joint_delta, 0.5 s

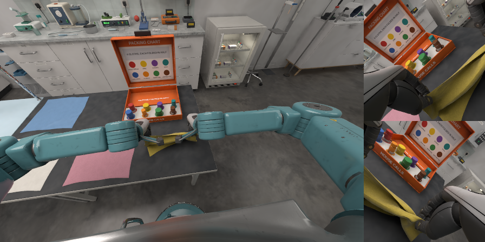R joints 72 35 -86 129 29 -95 89, 432 -94 76, 0 0 -100, 100 0 0, 0, tips 16 41 123, 21 55 125, 4 55 125. L joints 70 35 -84 129 28 -96 87, 431 96 76, 0 0 -100, -100 0 0, 0, tips 18 -48 122, 21 -59 127, 4 -49 123. Torso joints 277. Base. Head -8 52. Camera 154 -10 525, 61 -9 -79, -14 -99 0

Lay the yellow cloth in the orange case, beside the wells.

R468501468522451491529500t502525488i498480490m501490495 L467503467522449494528500t501478488i498526489m501505497
